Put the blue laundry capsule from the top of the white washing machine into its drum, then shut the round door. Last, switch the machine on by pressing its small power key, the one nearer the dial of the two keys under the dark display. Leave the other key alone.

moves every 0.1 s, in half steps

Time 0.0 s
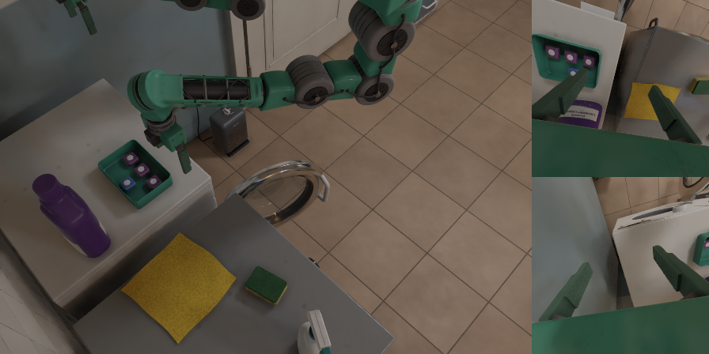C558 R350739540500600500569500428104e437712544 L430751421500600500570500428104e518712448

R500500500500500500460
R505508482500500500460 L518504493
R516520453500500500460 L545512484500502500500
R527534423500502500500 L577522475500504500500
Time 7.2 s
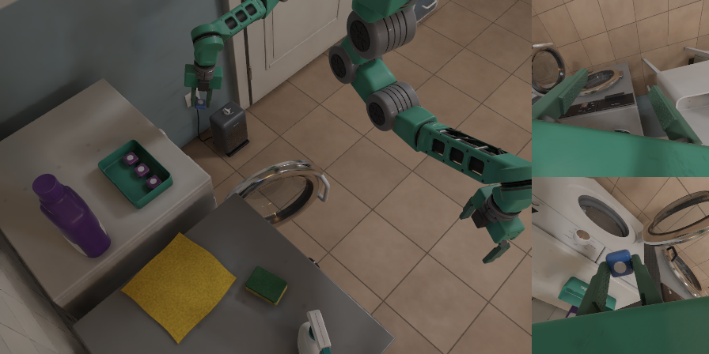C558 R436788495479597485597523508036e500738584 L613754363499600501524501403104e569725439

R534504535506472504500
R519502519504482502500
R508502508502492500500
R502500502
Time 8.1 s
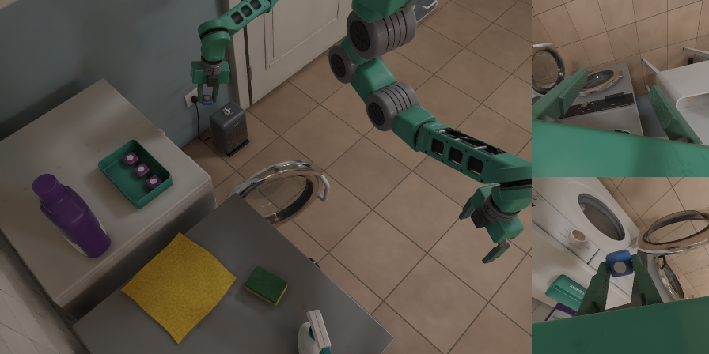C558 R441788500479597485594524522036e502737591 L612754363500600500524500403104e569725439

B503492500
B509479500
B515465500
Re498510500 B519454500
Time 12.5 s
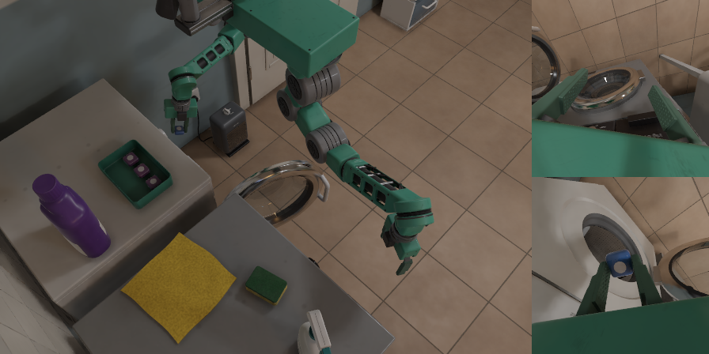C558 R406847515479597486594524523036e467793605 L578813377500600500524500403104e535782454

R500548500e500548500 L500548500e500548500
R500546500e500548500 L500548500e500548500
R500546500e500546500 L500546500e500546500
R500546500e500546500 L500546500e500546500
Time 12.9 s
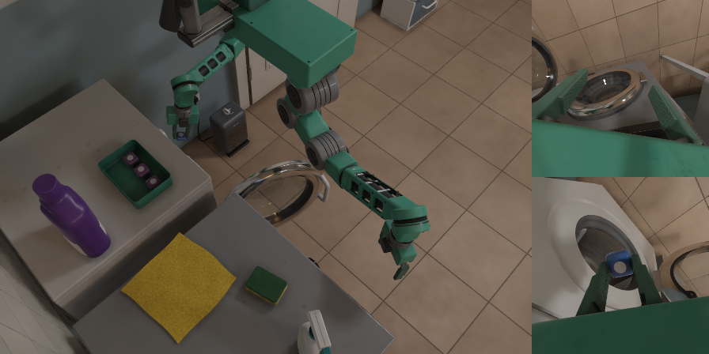C558 R406856515479597486594524523036e467803605 L578822377500600500524500403104e535792454

R500548500e500546500 L500548500e500548500
R500546500e500548500 L500546500e500546500
R500544500e500548500 L500546500e500546500
R500546500e500548500 L500546500e500546500
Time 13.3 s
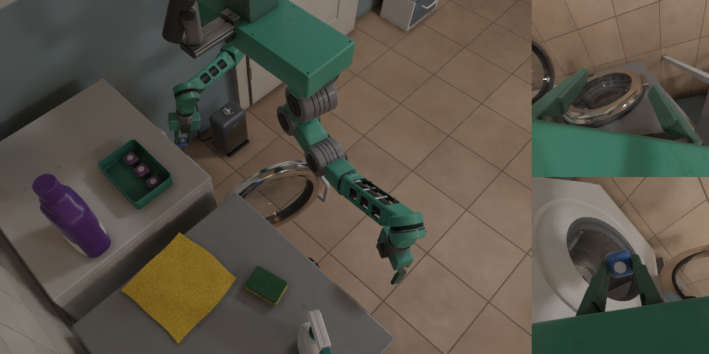C558 R406864515479597486594524523036e467812605 L578830377500600500524500403104e535801454

R500548500e500546500 L500548500e500548500
R500546500e500546500 L500546500e500546500
R500546500e500546500 L500546500e500546500
R500546500e500546500 L500546500e500546500
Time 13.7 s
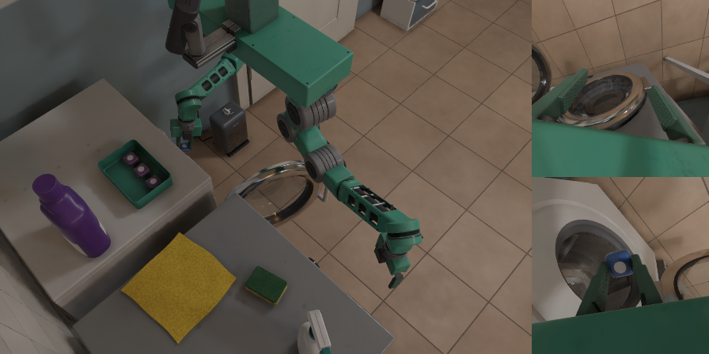C558 R406875515479597486594524523036e467821605 L578841377500600500524500403104e535810454

R500546500e500546500 L500546500e500546500
R500544500e500546500 L500544500e500546500
R500540500e500546500 L500540500e500542500
R500534500e500544500 L500534500e500536500
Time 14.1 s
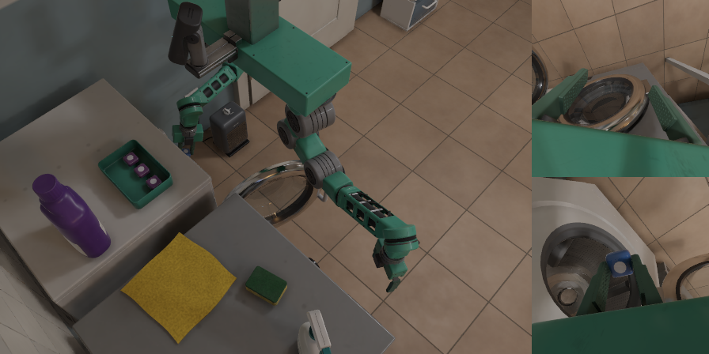C558 R406883515479597485594524522036e467830606 L578849377500600500524500403104e535819454

R500526500e500536500 L500526500e500528500
R500520500e500524500 L500520500e500522500
R500512500e500514500 L500512500
Re500506500
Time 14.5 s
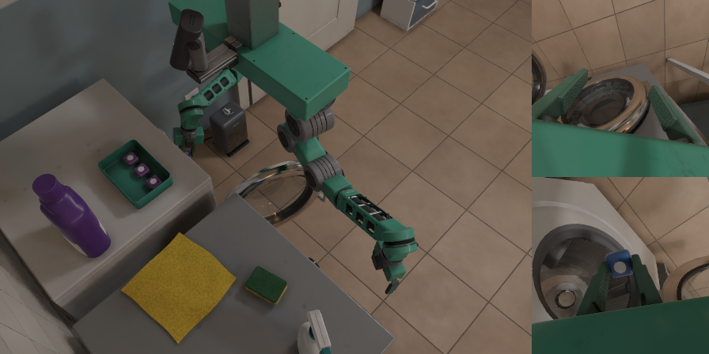C558 R406886515479597485594524523036e467835605 L578852377500600500524500403104e535823454

hold
hold
R493518488496496510500
R485534475491492520500
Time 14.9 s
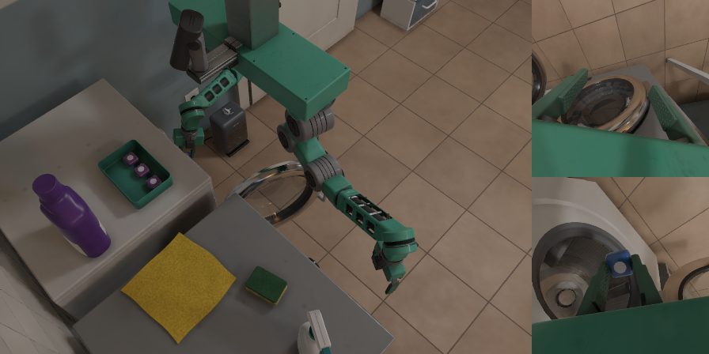C558 R406888513475595484593528524036e467836606 L578852377500600500524500403104e535823454

R480548463487486529500
R478552457483484533500
R478554453483484535500
R478554453481484535500
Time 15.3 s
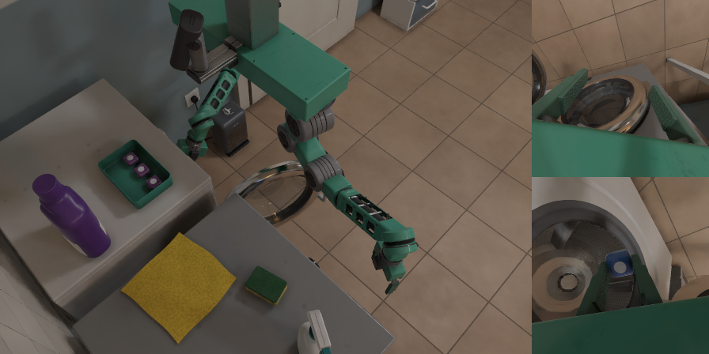C558 R401898505458586472582550529036e460836612 L578852377500600500524500403104e535823454

R476552451481482535500
R476550451481482535500
R472548447483484535500
R465546441483486535500
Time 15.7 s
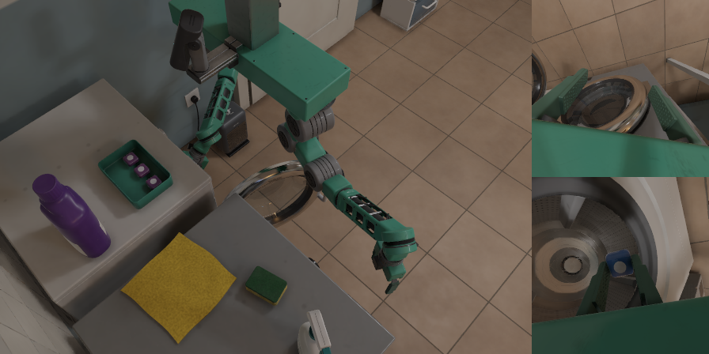C558 R397907497445573459567568530036e454839612 L578852377500600500524500403104e535823454

R451544428485488533500
R438544417487490531500
R426542407489492530500
R422542409491492526500
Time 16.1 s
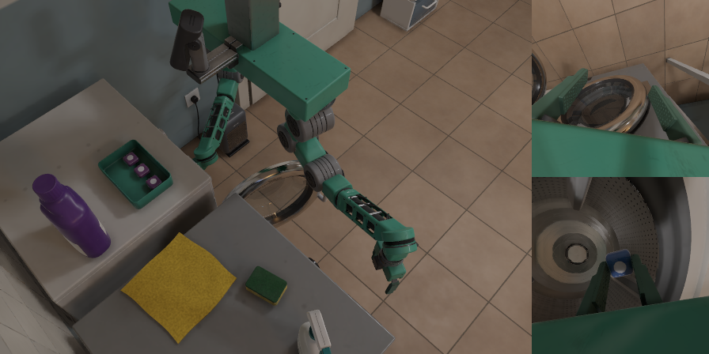C558 R386915482434556450549583528036e452849600 L578852377500600500524500403104e535823454

R420542413497496514500
R420548419506498500500
R420552419511502487500
R421556423515504481500
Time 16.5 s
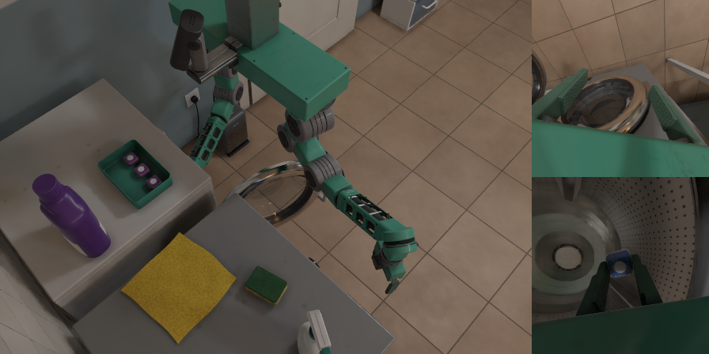C558 R368926464434557450547582531036e449858578 L578852377500600500524500403104e535823454

R431558435517504477500
R444558448517504475500
R463556468517502477500
R475552483517502477500
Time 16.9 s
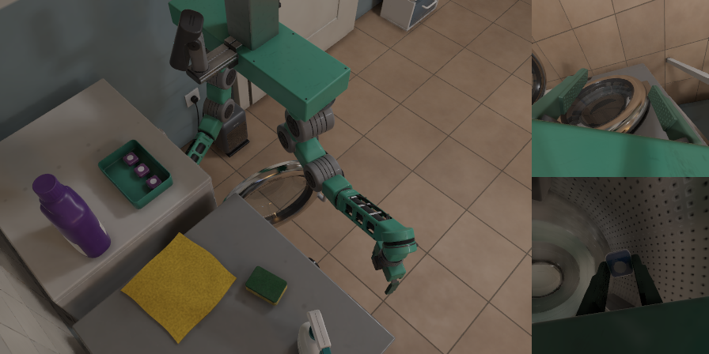C558 R358937454443571459560570539036e440860559 L578852377500600500524500403104e535823454

R486554495515502477500
R490554496515502479500
R492556498515502479500
R492552498515502479500
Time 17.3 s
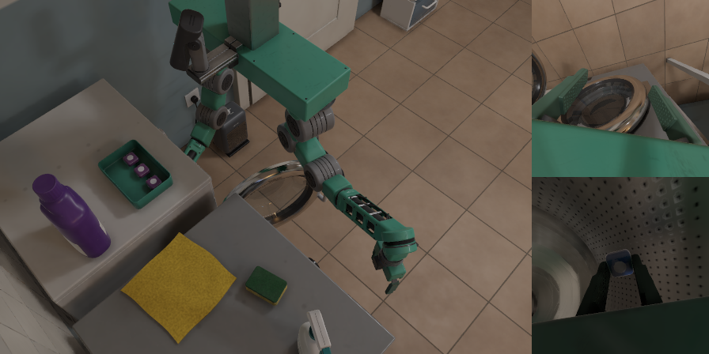C558 R356947454452581466568559544036e433859548 L578852377500600500524500403104e535823454

R492552500515502479500
R494550500515502479500
R496546500513502481500
R496540500511502483500
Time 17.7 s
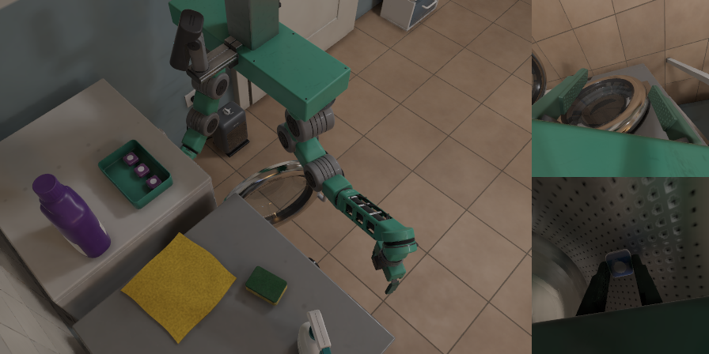C558 R355958453464590476577543548036e426856538 L578852377500600500524500403104e535823454

R496526502508502490500
hold
hold
hold
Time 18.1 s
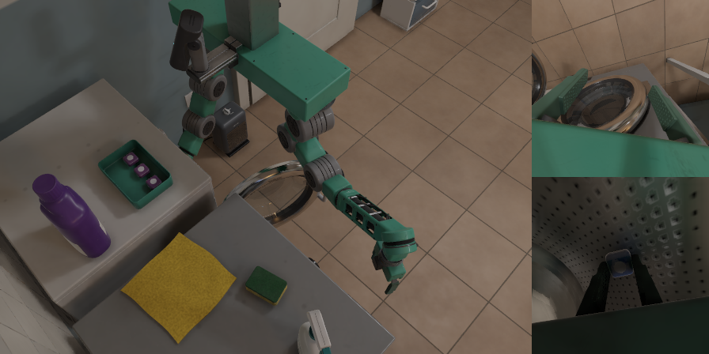C558 R354960454467592478578539548036e422854534 L578852377500600500524500403104e535823454

hold
hold
hold
R500500498
hold
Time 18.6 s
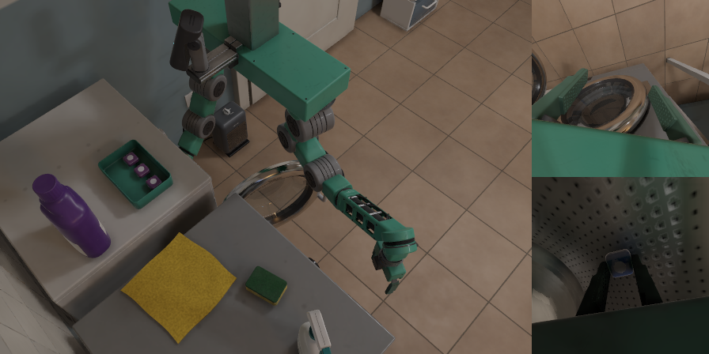C558 R354960454467592478578539548036e422854534 L578852377500600500524500403104e535823454

R500500498
R500498498
hold
hold
R500500500500500498516
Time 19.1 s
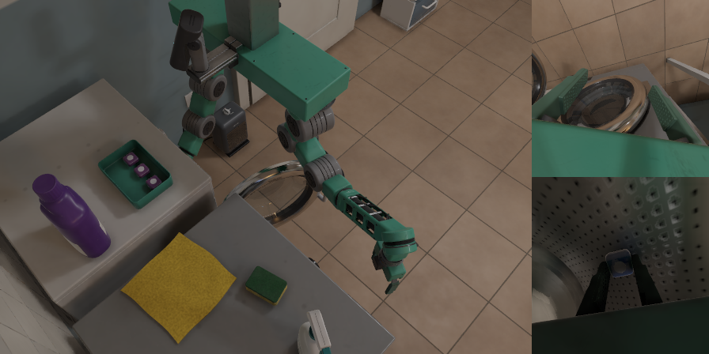C558 R354960453467592478578539548036e422854534 L578852377500600500524500403104e535823454

hold
hold
hold
hold
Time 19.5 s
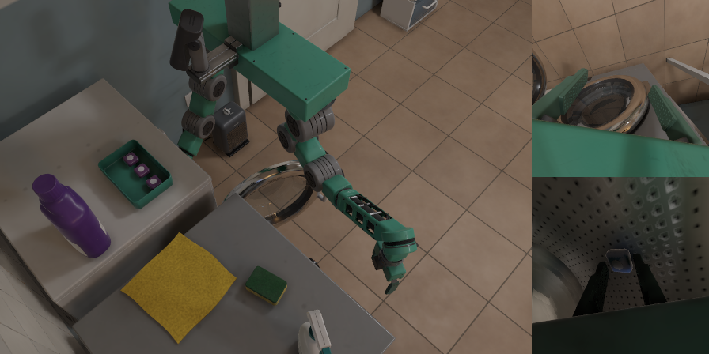C558 R354960453468592478579539548045e422854534 L578852377500600500524500403104e535823454

hold
hold
hold
R502488500496498506500
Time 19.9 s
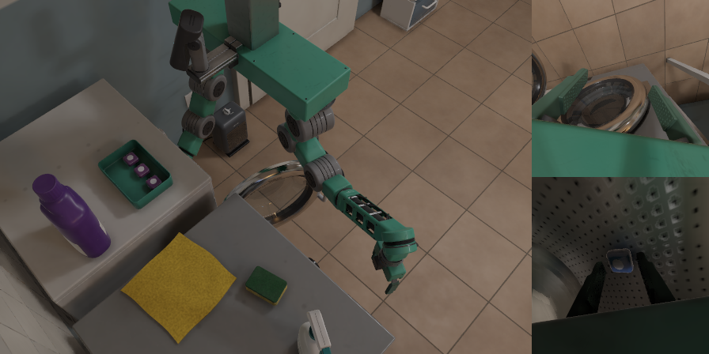C558 R354960453468592478578539548052e422854534 L578852377500600500524500403104e535823454

R506466502491498512500
R510444504485498521500
R512426505481498527500
R514416505479496531500
